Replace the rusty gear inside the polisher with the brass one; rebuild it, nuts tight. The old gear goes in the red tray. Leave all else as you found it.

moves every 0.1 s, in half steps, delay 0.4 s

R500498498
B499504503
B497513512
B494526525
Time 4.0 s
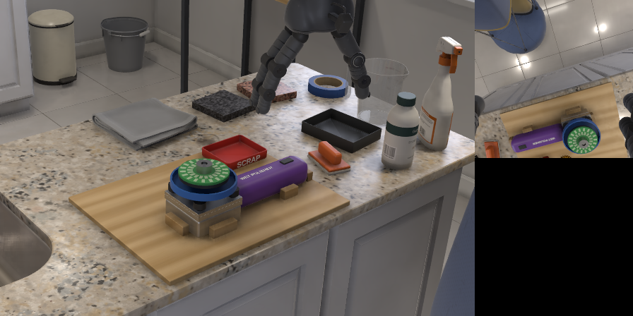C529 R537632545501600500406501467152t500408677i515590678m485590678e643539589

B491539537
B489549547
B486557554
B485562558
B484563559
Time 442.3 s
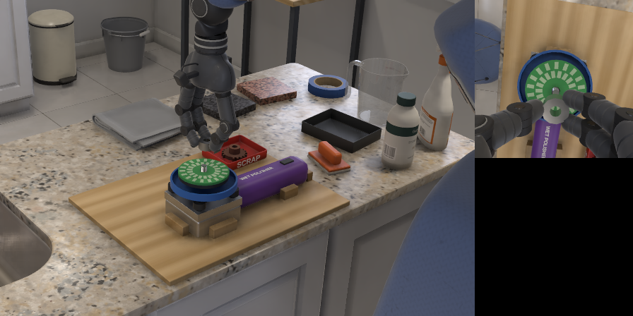C529 R495675587500600500429500571019t500478677i515519678m485520678e599535574

R501510496
R498510498
R498508498
hold
R501496496
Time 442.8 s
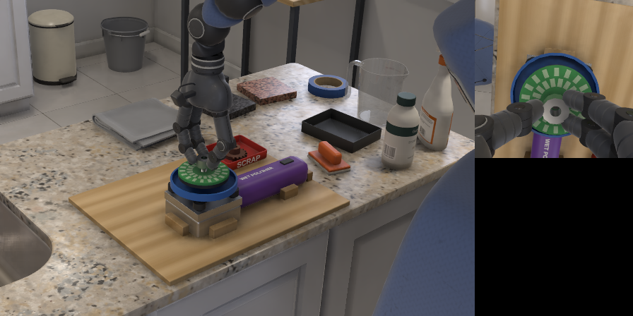C529 R494684586500600500430500571019t500478677i515519678m485520678e595540580

hold
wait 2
R499498496500544500500e508540572
R499498496500586500500e514580633
R500498500498606500500e512582623
R500498498498606500500
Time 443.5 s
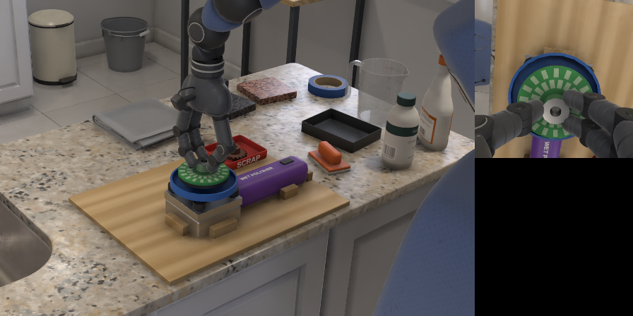C529 R494685586500600500430500571019t500478677i515519678m485520678e594540581

R499496496500606498500
R501496496500606498500
R500498498500604498500e496530532
R500498498500604500500
R502498498500606500500
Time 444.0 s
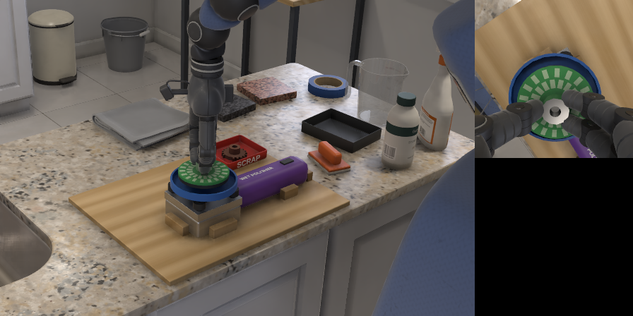C529 R493685586499600500499500600019t500478677i515518678m485520678e597554601

R502496498500606498500e496528528
R502498498500604498500
R501498496500604498500i500494498m500493498e495526525
R502496498500604500500
R502498498500600500500
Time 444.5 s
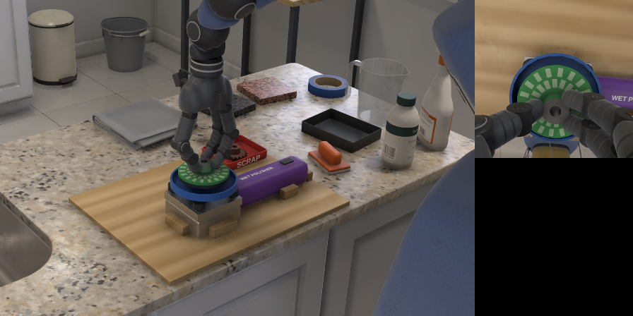C529 R493686587499600500581500559019t500477677i515518678m485520678e597561610

R503498496500596500500e498524518
R503498496498594498500e497508506
R503496496500598498500
R503496496500602498500e496520516
R503498496500602500500
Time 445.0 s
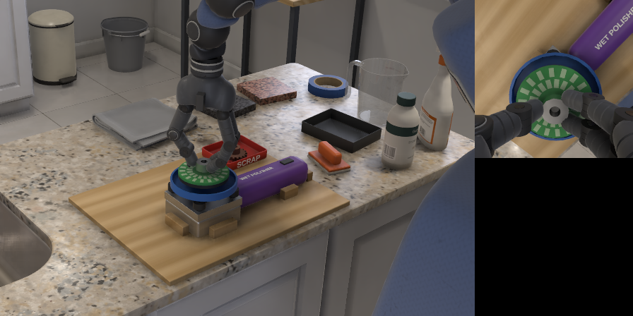C529 R493686587499600500598501480019t500477677i515518678m485520678e596568617

R503498496500600500500e497526520
R503498496500600500500
R503498496500600498500e496524518
R503498496498600498500
R503498496500600500500e496524518
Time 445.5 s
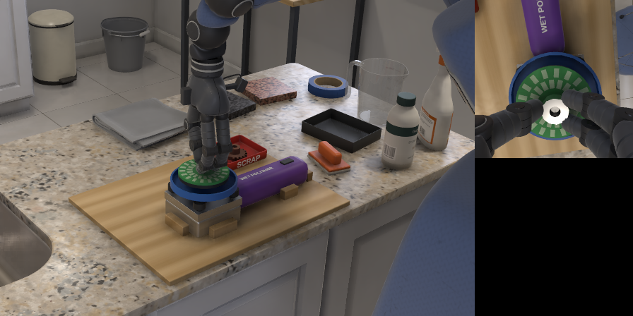C529 R494686587500600500538500407019t500477677i515518678m485520678e596572620

R501498496500600500500
R501498494500600500500e494524515
R501498496498598500500
R501498496500598498500e494522513
R501498496500600498500
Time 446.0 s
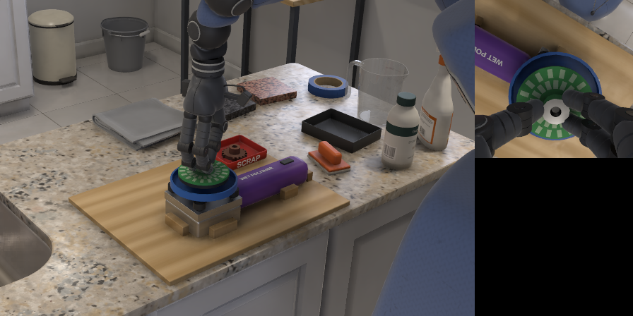C529 R494686587500600500451500413019t500478677i515519678m485521678e595578624

R499498496500598500500e498504502
R499498496500594500500e505486493
R501496496500594500500e501492494
R500496498500596500500
R500498498500594500500e496520512
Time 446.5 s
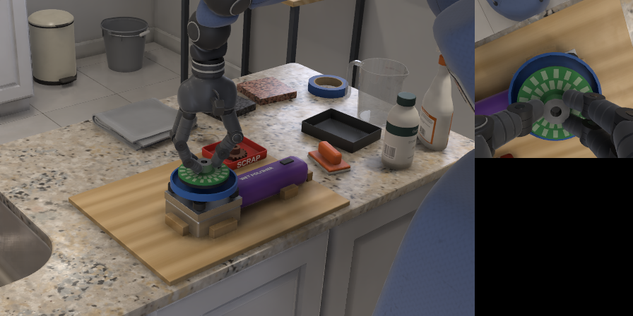C529 R494686586500600500401500484019t500478677i515519678m485520678e594584628

R500498498500562500500
R500496498500526500500
hold
hold
R501498496500500500500
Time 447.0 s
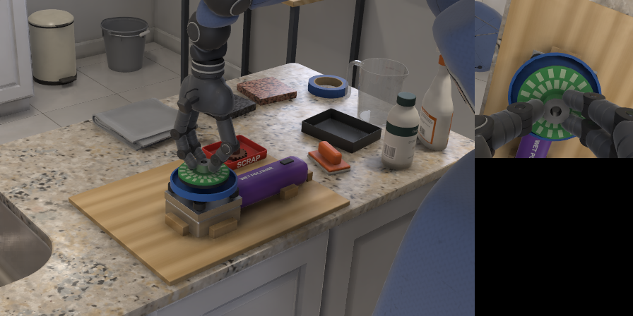C529 R494686586500600500418500557019t500478677i515519678m485520678e594584628

hold
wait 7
R500498498500498500500t500505499i500496499m500495499e501494496
R500498498500496500500t500499500i500499500m500499500e503484490
R502496498500492500500t500499500i500502500m500502500e504480488
R502496498500484500500t500497500i500503500m500503500e504480486
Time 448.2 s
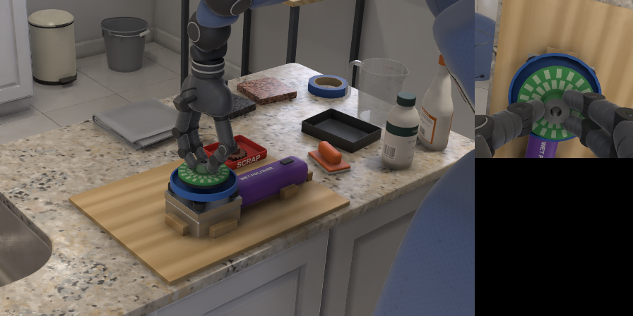C529 R494686586500600500425500566019t500478677i515519678m485520678e594584628

R502498498500454500500t500497500i500504500m500504500
R502498498500420500500t500494500i500506500m500506500e504482486
R500496498502402500500t500496500i500506500
R498496498502398500500i500504499m500502500e502478484
R498498498500398500500
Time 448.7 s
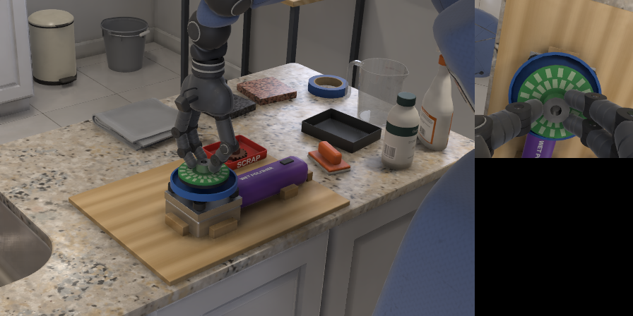C529 R494686586500600500421500561023t500476677i515521679m485522678e595580625

R498498498500400500500i500500499e504480486
R500498500500400500500i500499500
R500496498500402500500e502478484
R498496498500406502500
R498498498502408502500
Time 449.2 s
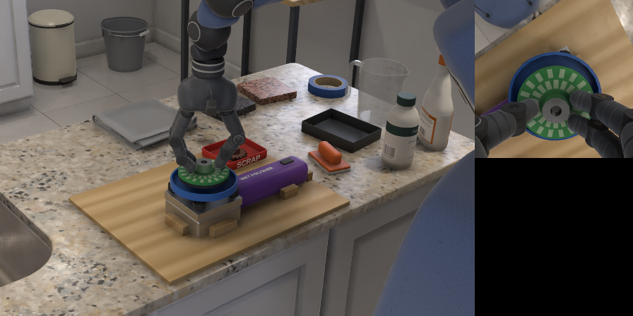C529 R494686587500600500401500484034t500471677i515528678m485527678e596574621

R498500498502406500500
R498496498502402500500
R497496495500398500500
R499498496500398500500
R498498498500400500500e499480480
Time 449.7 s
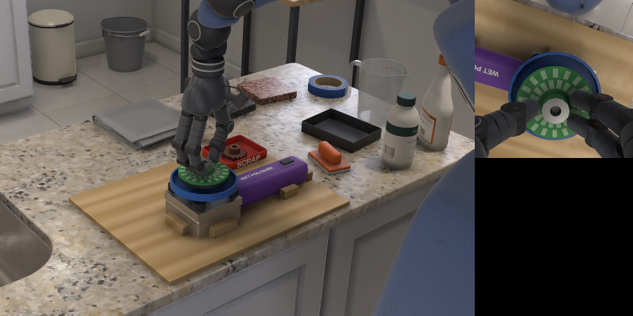C529 R494686587500600500442500418033t500471677i515527678m485527678e597569617

R498498498502400500500
R499496496502400502500e500476474
R499498494500398500500
R499496496500398500500e500476474
R497498495500398502500
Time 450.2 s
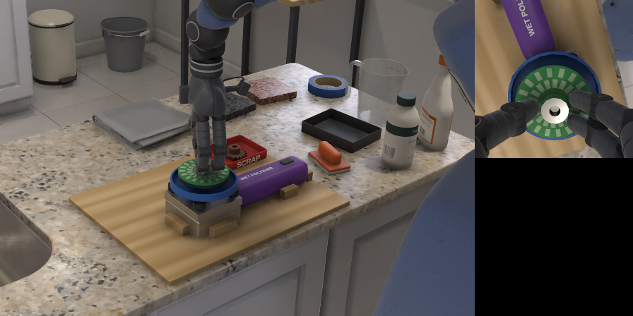C529 R493686587500600500528500404033t500471677i515527678m485527678e596564613

R499496496500396502500e500474472
R501498494500394500500
R501496494502394500500
R501498494502394502500e498478469
R501496496500394502500
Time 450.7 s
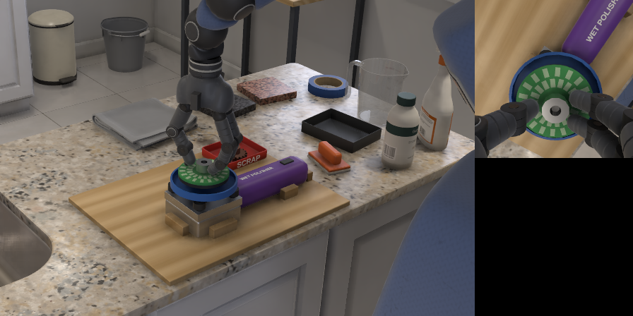C529 R493686587500600500596500472033t500471677i515527678m485527678e596557605

R503498496500394500500
R503498496500394500500e493476463
R501498494500396500500
R501496496502394500500
R503498496502396502500e493480463
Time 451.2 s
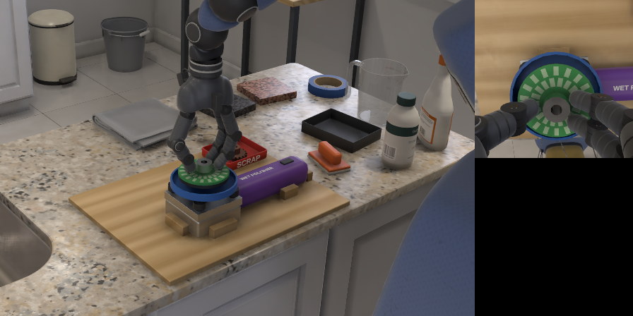C529 R493686586500600500578500562033t500471677i515527678m485527678e596550596

R503498496500396502500
R502498498500394500500
R500498500500396500500e488482458
R500496498500424500500
R501496496500466500500
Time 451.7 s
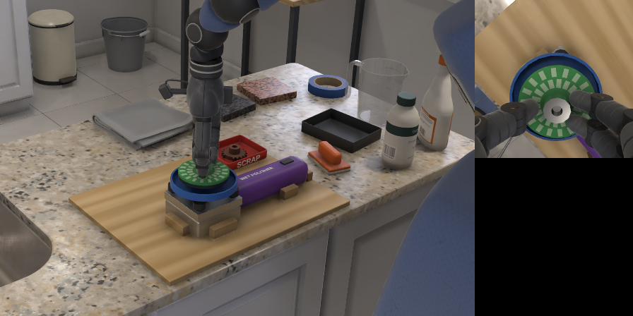C529 R494686586500600501494499600033t500471677i515527678m485527678e594543585

hold
hold
hold
R499498496500502500500t500503500i500499500m500498500e498508516
R499498496500504500500t500506500i500495500m500494500e500512526
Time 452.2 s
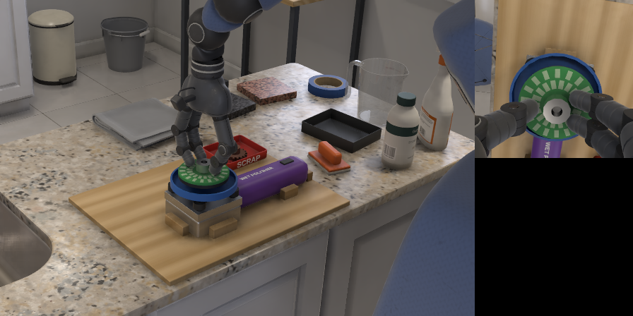C529 R494686586500600500430500571033t500471677i515527678m485527678e593539577

R498498498500506500500e502516531
Rt500506500i500495500m500494500e502514527
R500498498502504500500t500506500i500495500m500499500
R501498496502506500500t500501499i500495500
R501498496500506500500t500503499i500499500m500498499
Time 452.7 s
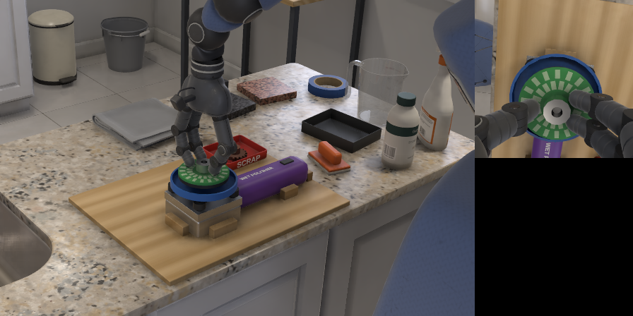C529 R494686586500600500430500572029t500474677i515526678m485525678e594540579

R500498498500512500500t500506498i500497499m500494498e501514522
R500498498500544500500t500510497i500495498m500491497e506532557
R498498498500582500500t500512496i500493497m500490497
R498498498500602500500m500490497
R499498496500606498500
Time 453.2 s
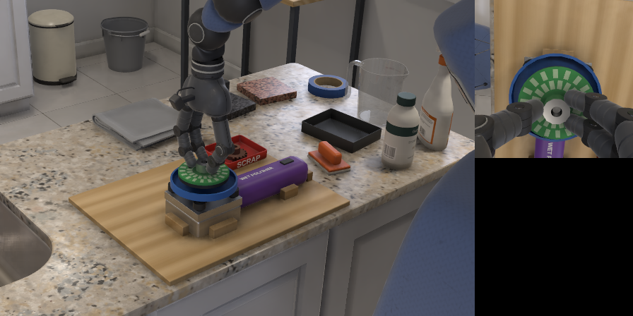C529 R494686586500600500434500575022t500477677i515521679m485523679e594541582

R498498498500606498500
R500498498500606500500e501530538
R500498498500606500500
R500498498500606500500
R500498498500606500500e497528534
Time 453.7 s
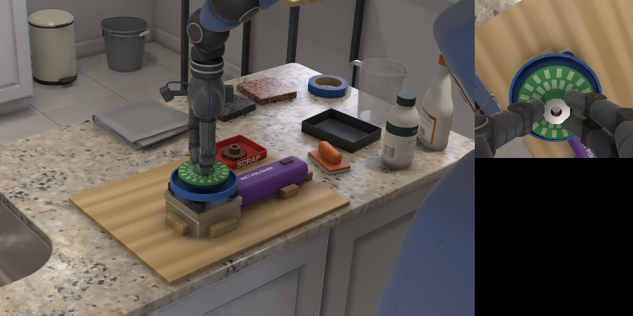C529 R493686586500600500496500600020t500478677i515520678m485521678e596549595

R502498498500606500500
R502498498500606498500
R503498496498604498500e496530530
R503498496500602500500
R503498496500602500500
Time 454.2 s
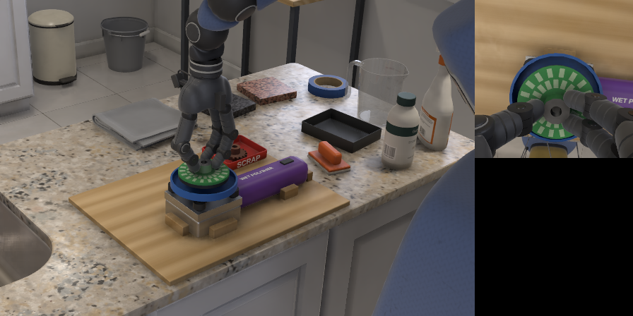C529 R493686586500600500579500561019t500478677i515520678m485521678e597556604

R503498496500602498500e495528525
R501498496498600498500
R501498496500600498500e495526522
R503498496500600500500
R503498496500600500500e498516514
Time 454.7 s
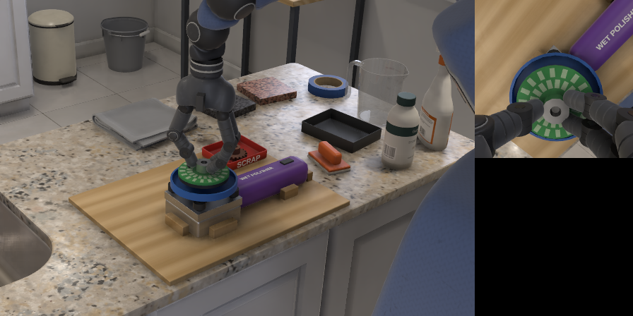C529 R493686587499600500596501472020t500478677i515520677m485520678e597564612

R503498496498596500500e497508508
R501496494500590498500
R501498494500592498500
R501498496500596500500e497528520
R501496496500600500500
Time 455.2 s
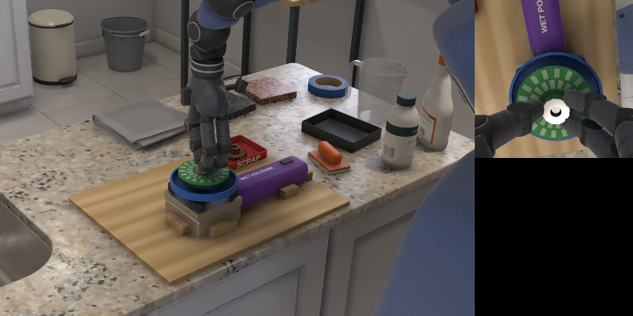C529 R493686587500600500545500411019t500478677i515520677m485520678e597569618

R501498496500600500500e497526520
R501498496498602500500
R501498496498602500500e498524518
R499498496500600500500
R499498496500600500500
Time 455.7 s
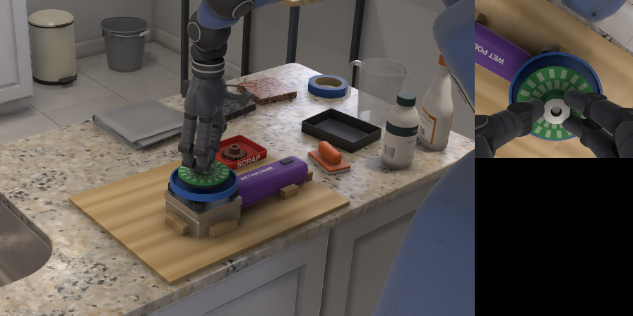C529 R494686587500600501462500408019t500478677i515520677m485521678e596574621

R499498496500602500500e496524516
R501498496500602500500
R499498496500602498500
R498498498500600500500e494522513
R500498498500576500500
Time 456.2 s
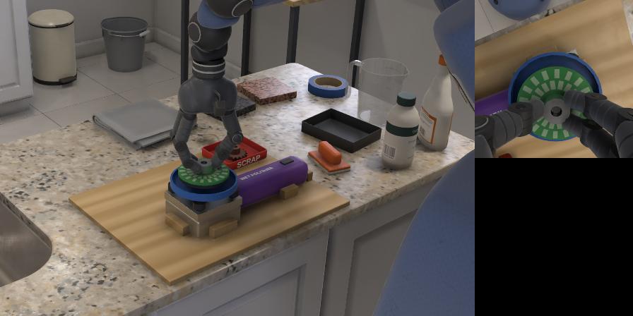C529 R494686586500600500402500482019t500478677i515520677m485521678e595580626

R500496498500536500500
hold
hold
Rt500508497i500496499m500494498e505492495
R500498500500496500500t500502500i500499500m500498500e506482489
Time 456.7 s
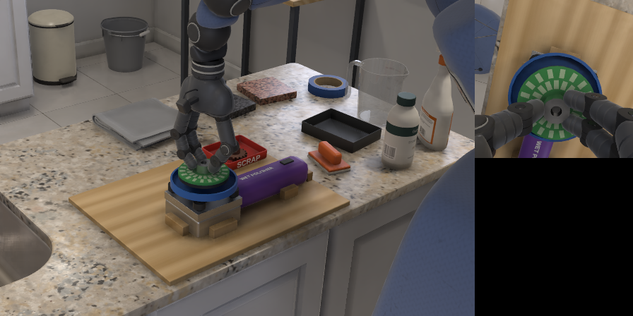C529 R494686586500600500419500559019t500478677i515520677m485521678e594585628

R500496500500492500500t500499500i500501500m500501500e506478487
R502496500502484500500t500498500i500502500m500503500e506478489
R502498498502452500500t500497500i500504500m500504500e506478487
R500498498500418500500t500495500i500505500m500505500
R500498498500400500500t500495500i500506500m500504500e504480486
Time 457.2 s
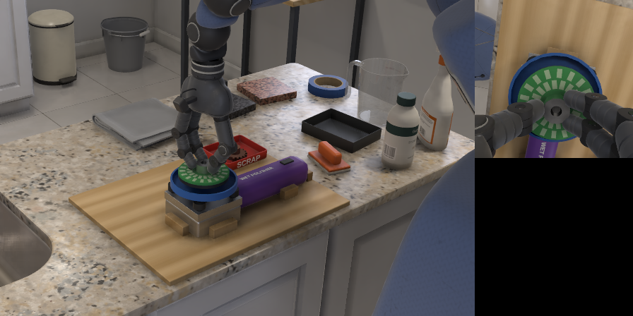C529 R494686586500600500424500565020t500478677i515520678m485521678e594583627

R500496498500398500500t500497499i500504500
R500498498502398500500i500501500e504478486
R498498498500400502500
R498496500500400500500e504478484
R500498500500402500500
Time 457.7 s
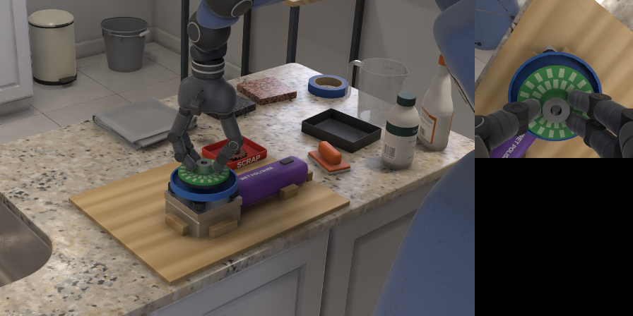C529 R494686587500600500402500520031t500472677i515526678m485526678e595577623

R498498498502406500500e502478482
R498498498502408500500e501492492
R499498496500406500500
R498498498500402500500
R498496498500400500500e500480484
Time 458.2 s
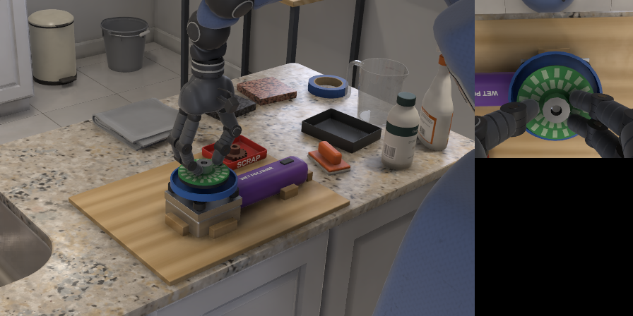C529 R494686587500600500418500442033t500471676i515527678m485527678e596571619

R499496496502398502500
R497496495502398502500e501476478
R499498496502398500500
R499498496500398500500e498476473
R499498496500400500500
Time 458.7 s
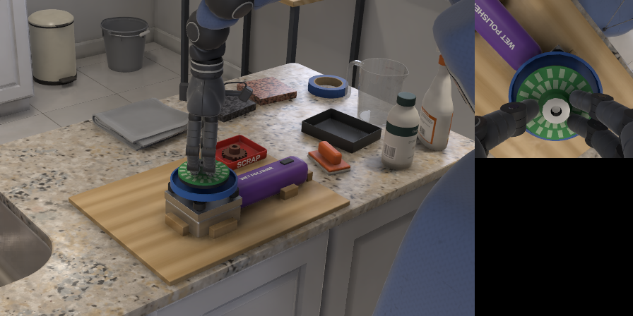C529 R494686587500600500491500400033t500471676i515527678m485527678e596567615

R499496496500398500500
R499498496500398502500e497476475
R499498496502396502500
R499496494502396502500
R501496494500394500500e496478469
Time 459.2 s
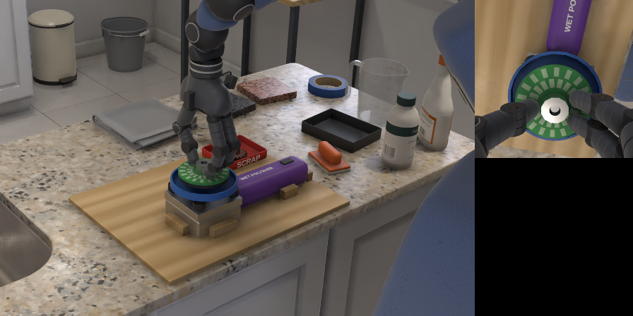C529 R493686587500600500580500439033t500471676i515527678m485527678e596560608

R501498496500394500500
R501498496502394500500
R501498496502394500500e497476465
R503498494500394500500
R503496494500394500500e495476463
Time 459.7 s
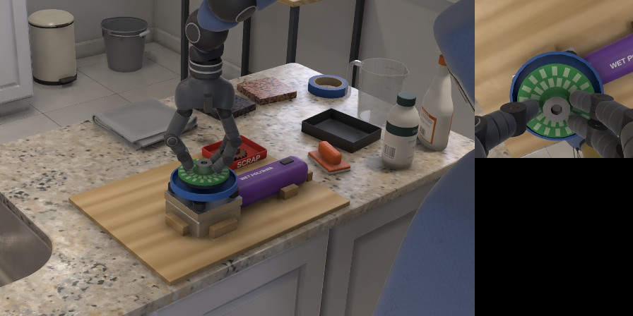C529 R493686586500600500598500519033t500471676i515527678m485527678e596553601

R503498496500396500500
R500496498500396502500e493478461
R501498496500394502500
R500496498500394500500
R502498498502396500500
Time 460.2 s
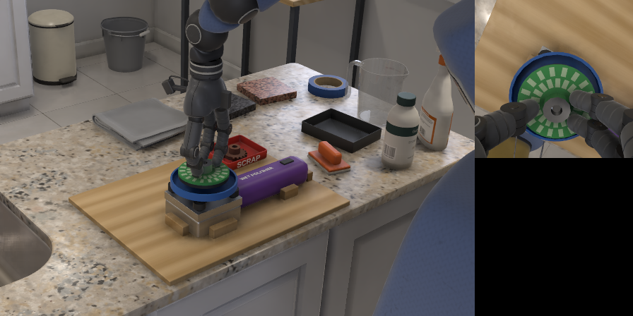C529 R494686586500600500532500595033t500471676i515527678m485527678e595546591

R500498498500426500500
R501498496500464500500
R500498498
hold
hold
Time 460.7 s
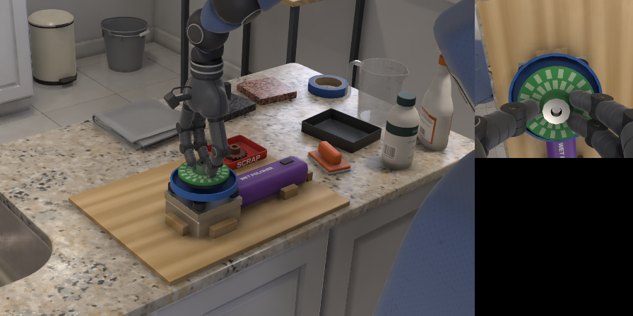C529 R494686586500600500442500581033t500471676i515527678m485527678e593540580

hold
R501498496500502500500t500505500i500495500m500494500
R501498496500504500500e501510520
R500498498500506500500e504514529
R498498498500506500500t500505500i500495500m500499499e502516529
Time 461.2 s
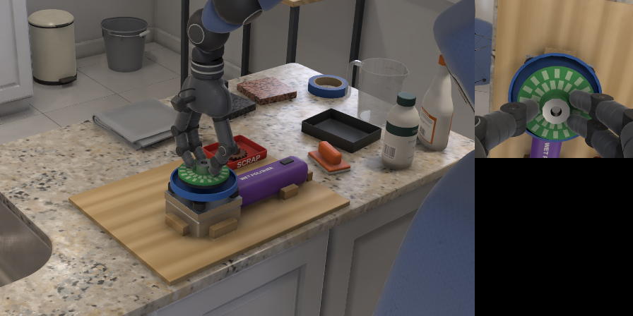C529 R494686586500600500429500571033t500471676i515527678m485527678e593540578

R499498496500506500500t500501500i500500501e499510520
Rt500503499i500498499m500496499e498506512
R501498496502504500500t500506497i500496498m500493498
R501498496500512500500t500510496i500493497m500491498e500510516
R499498496500546500500t500509497e505532553
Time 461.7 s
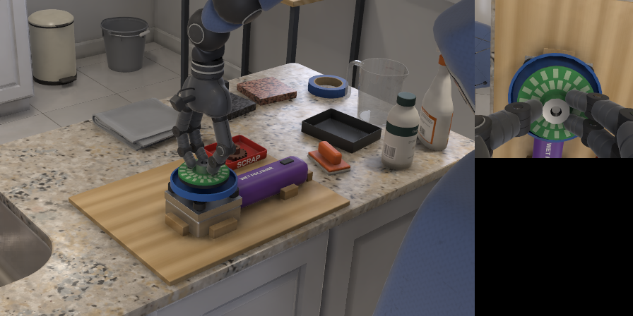C529 R494686586500600500432500574023t500476677i515522678m485523678e594542582

R498498498500582500500i500493498
R498496498500602500500
R499496496500606500500
R499496496500606500500i500495498
R500498498498606500500e499530540
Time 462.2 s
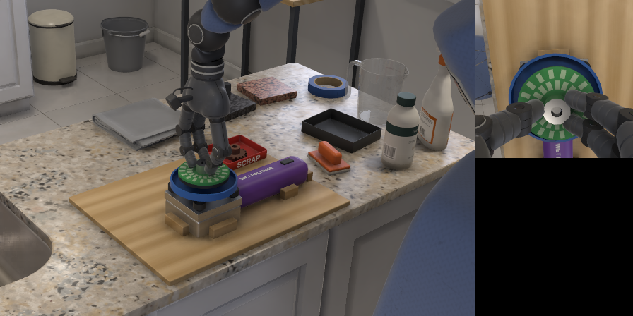C529 R494686586500600500451500587021t500478676i515521677m485522678e595544587

R500498498498606500500
R500498498500606498500
R500496498500606498500
R500498498500606500500e500530532
R500498498500606500500
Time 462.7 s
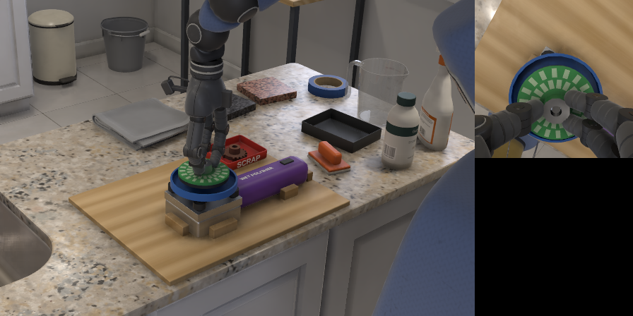C529 R493686586500600500542500591021t500477676i515521677m485521678e596552599

R503496496500604500500
R500498498500602500500e498530530
R502498498498602500500
R501496496498602498500e495526525
R502498498500602498500
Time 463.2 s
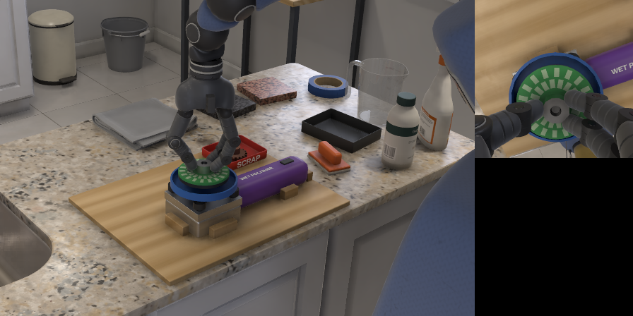C529 R493686587500600500598500518021t500477676i515521677m485520678e596559608

R501498496500602498500
R503498496500602500500e499528524
R503496496500600500500e501514510
R503496496500594500500e499508506
R501496496500592500500
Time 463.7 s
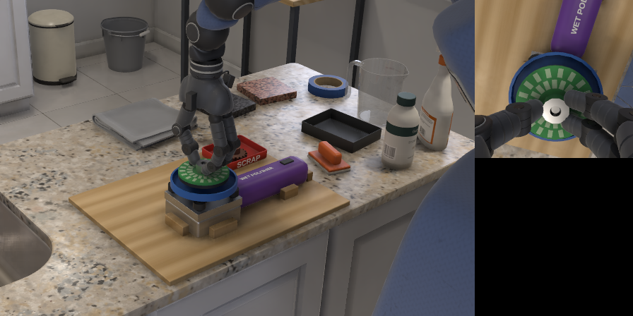C529 R493686587500600500574500433021t500477676i515521677m485520678e596566615

R501496496498592500500e496522518
R501498496498598500500
R501496496500600500500
R501496496500600498500e496524518
R501496496498600500500
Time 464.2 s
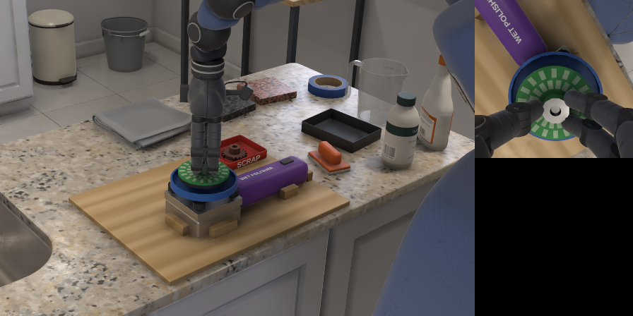C529 R494686587499600501496501400021t500477676i515521677m485520678e596571619

R501496496500602500500e498522516
R501496496500602500500
R501496496500602498500e494522513
R501496496498602500500
R501496496500600500500e496522516
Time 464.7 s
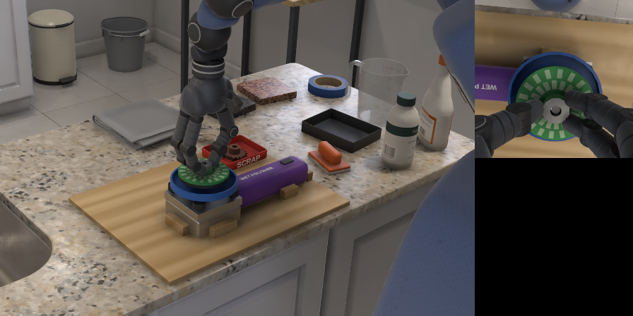C529 R494686587500600500419500441021t500477676i515521677m485520678e595577623

R501496496500600500500
R501496496500600500500e494520511
R500496498500576500500
R500496498500538500500
hold
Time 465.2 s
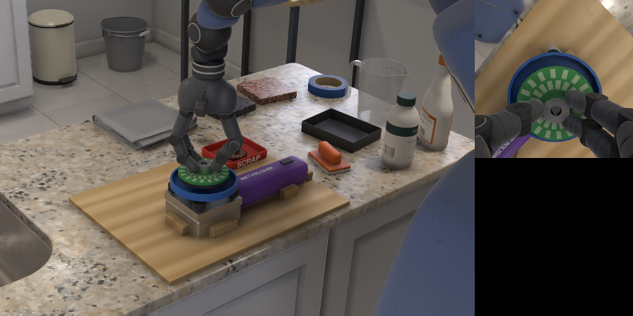C529 R494686586500600500404500528021t500478676i515521677m485521678e594583627

hold
Ri500495499m500494498
R500496498500496500500t500504499i500498500m500497499e503490494
R500496498500494500500t500499500i500501500m500501500e504480488
R500496498500492500500t500498500i500502500m500502500e504476484
